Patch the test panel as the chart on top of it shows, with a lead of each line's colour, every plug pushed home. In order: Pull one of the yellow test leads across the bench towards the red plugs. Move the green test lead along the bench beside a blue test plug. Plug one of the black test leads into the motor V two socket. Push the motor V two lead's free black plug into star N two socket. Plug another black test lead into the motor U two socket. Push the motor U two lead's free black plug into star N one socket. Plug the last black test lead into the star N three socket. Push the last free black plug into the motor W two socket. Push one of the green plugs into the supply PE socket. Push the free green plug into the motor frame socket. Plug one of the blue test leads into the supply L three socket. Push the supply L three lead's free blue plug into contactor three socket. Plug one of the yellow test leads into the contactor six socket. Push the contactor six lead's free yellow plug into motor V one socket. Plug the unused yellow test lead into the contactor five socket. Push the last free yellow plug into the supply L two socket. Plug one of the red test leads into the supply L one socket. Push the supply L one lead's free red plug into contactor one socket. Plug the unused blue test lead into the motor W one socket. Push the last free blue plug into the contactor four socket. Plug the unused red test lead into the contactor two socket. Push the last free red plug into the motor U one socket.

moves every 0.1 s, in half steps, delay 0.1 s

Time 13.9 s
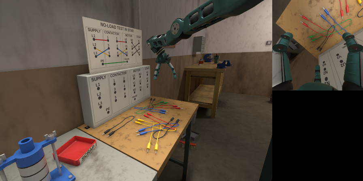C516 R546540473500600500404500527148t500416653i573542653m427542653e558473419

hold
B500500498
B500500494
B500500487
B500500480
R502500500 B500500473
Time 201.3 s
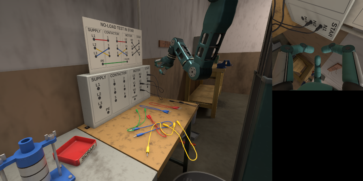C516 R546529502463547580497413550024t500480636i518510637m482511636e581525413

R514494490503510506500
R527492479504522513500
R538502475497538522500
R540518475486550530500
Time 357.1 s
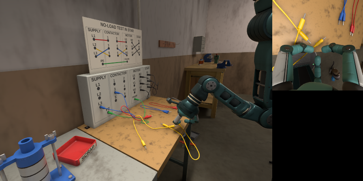C516 R557587400496585552583474549025t500479637i518510637m482510636e631566367

hold
hold
hold
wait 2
R498506516500514500500
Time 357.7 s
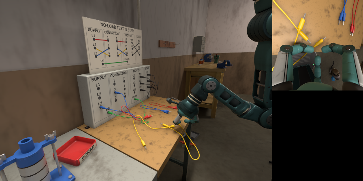C516 R557587400496585552583474549025t500479637i518510637m482510636e631566367

R496514532502526500500
R493516539502532500500
R493516535502530500500
R496520526500520500500
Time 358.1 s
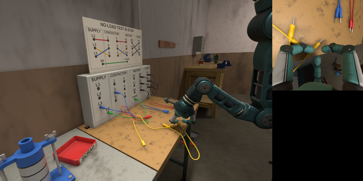C516 R556590407507585553591473531025t500479637i518510637m482510636e626566368

R500526512500508500500
R503524505
R502520502t500503500i497498500m502499501
R500514502t500505500i495497500m504498501
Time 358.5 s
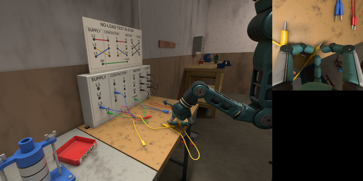C516 R557595408509585552592473528024t500480637i518510637m482510636e627566367

R498510500m504498500
R500510500t500504500i495497500m504497500
Rt500504500i495497500m504498500
Rt500504500i495497499m504498500
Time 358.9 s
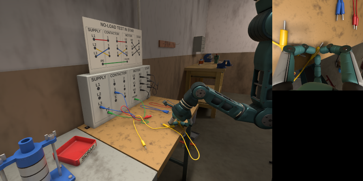C516 R557596408508585552592474528014t500485637i513507637m485509636e627566367

Rt500499499i500500499m502499500
Rt500501498i498499498m503498498
Rt500503497i496498498m504497497
hold
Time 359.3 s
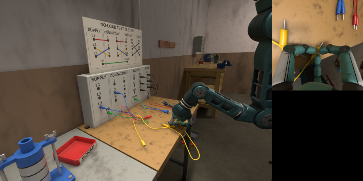C516 R557596408509585552592473528012t500485636i510506635m486508636e627566367

Ri497498499
R498506502i499499500
R498500502
R498492502
